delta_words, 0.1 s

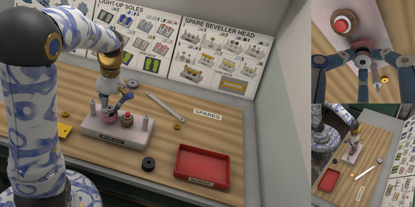R -83 602 612, -1 100 0, -95 -1 -31, 32, tips 0 -24 146, 21 12 146, -21 12 146. Base. Camera 721, 9 67 73, 99 -13 0

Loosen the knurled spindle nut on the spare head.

R right 0 cw 30 open 3t500499499i502501500m499501500 B500500500
